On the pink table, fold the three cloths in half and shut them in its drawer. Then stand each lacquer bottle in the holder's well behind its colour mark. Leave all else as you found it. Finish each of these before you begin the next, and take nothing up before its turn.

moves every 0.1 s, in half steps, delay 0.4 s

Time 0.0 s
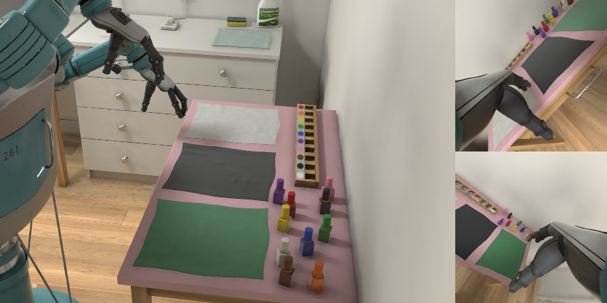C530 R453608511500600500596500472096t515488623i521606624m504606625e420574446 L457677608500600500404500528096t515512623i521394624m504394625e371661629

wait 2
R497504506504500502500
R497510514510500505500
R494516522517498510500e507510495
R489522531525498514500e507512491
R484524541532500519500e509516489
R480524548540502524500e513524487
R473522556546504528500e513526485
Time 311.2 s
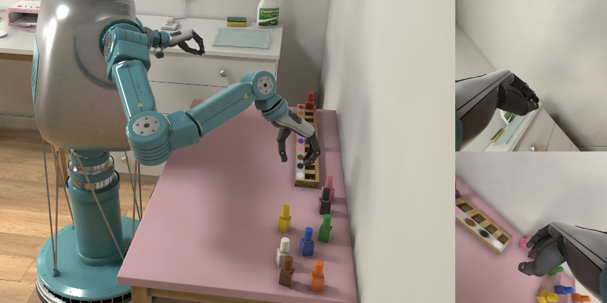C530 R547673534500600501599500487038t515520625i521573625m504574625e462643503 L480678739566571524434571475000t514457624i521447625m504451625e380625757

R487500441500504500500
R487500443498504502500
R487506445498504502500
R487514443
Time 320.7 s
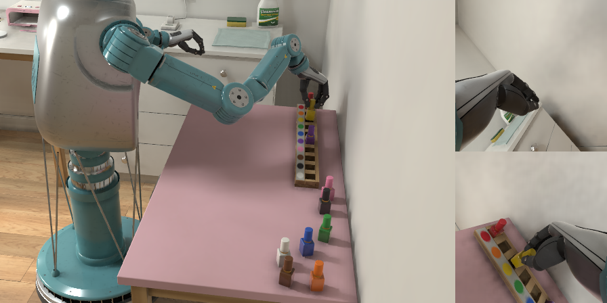C530 R572681634500600500598500518010t515535624i522560625m504559625e507654572 L480678738566571524434571475000t514457624i521447625m504451625e380625757

hold
R500502500500504500500
R500504500
R498506500
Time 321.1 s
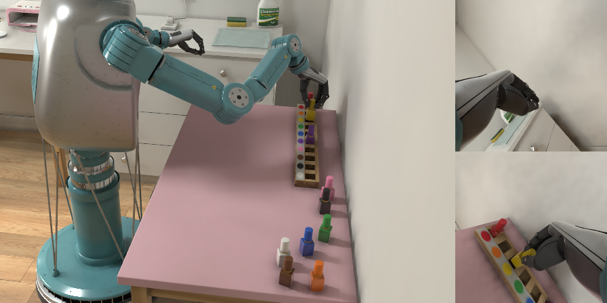C530 R572681634500600500598500518010t515535625i522560625m504559625e507654572 L480678739566571524434571475000t514457624i521447625m504451625e380625757

R498508500
R500510500
R500510500
R500510500
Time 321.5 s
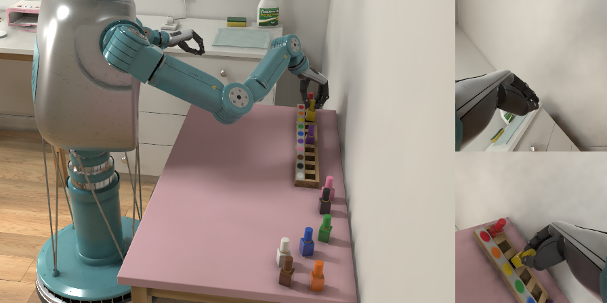C530 R572681634500600500599500516010t515535625i522560625m504559625e507654573 L480678739566571524434571475000t514457624i521447625m504451625e380625757

R500512500
R500510500
R500508502
hold
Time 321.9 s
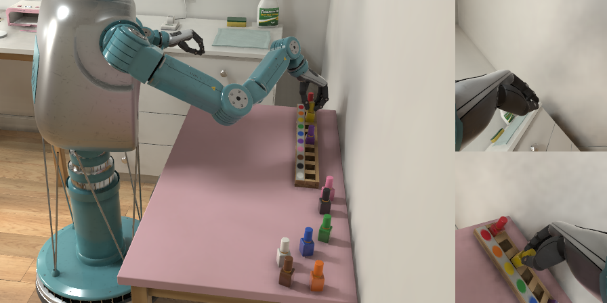C530 R572683634500600500599500516010t515535625i522560625m504559625e507655573 L480678739566571524434571475000t514457624i521447625m504451625e380625757

R500504500
hold
hold
hold
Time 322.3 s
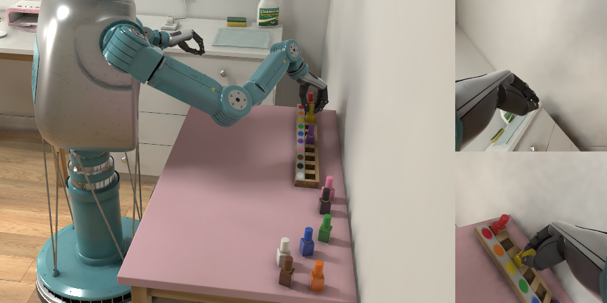C530 R572685634500600500599500516010t515535625i522560625m504559625e506656573 L480678739566571524434571475000t514457624i521447625m504451625e380625757

Rt501509497i499494498m500497498
Rt500501500i500499500m500499500
Rt500499500i500501500m500501500
Rt500499500i500502500m500502500
Rt500499500i500503500m500503500
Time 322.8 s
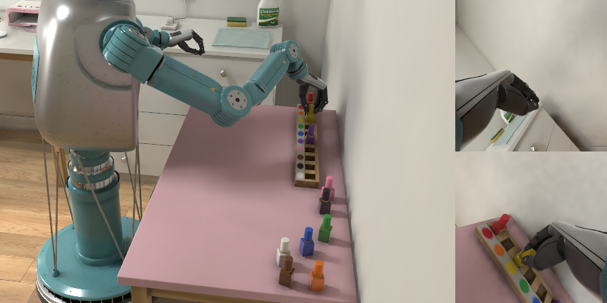C530 R572685634500600500599500516010t515535625i522559625m504559625e506656573 L480678739566571524434571475000t514457624i521447625m504451625e380625757

R500502500t500498500i500503500m500503500
Rt500492499i500508500m500508500
Rt500488499i500512500m500512500
Ri500509500
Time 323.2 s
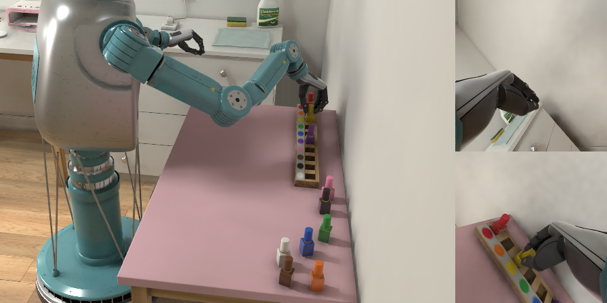C530 R572686634500600500599500516014t515532625i522561625m504560625e506656573 L480678739566571524434571475000t514457624i521447625m504451625e380625757

hold
hold
Rt501500500
hold
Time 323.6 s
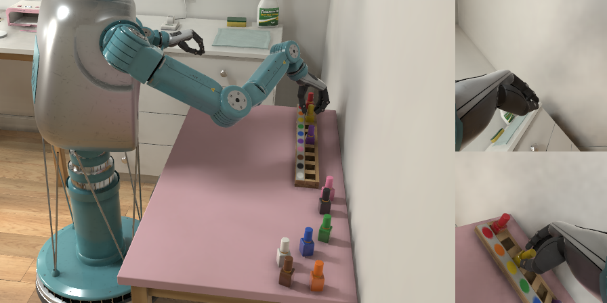C530 R572686634500600500599500516028t515525624i522569625m504568625e506656573 L480678738566571524434571475000t514457624i521447625m504451625e380625757

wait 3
R500492500
R500476500
R500464500
R500464498
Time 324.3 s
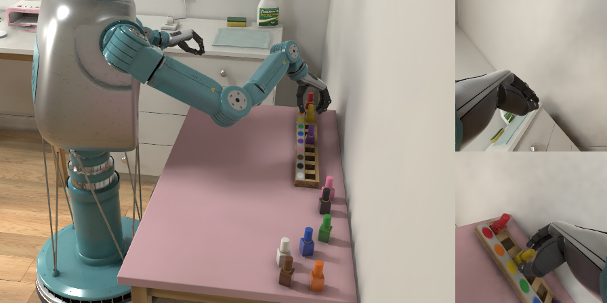C530 R572686634500600500599500516039t515520624i522574625m504574625e506656573 L480678739566571524434571475000t514457624i521447625m504451625e380625757

R499468490
R494470475
R491474461
R489480449
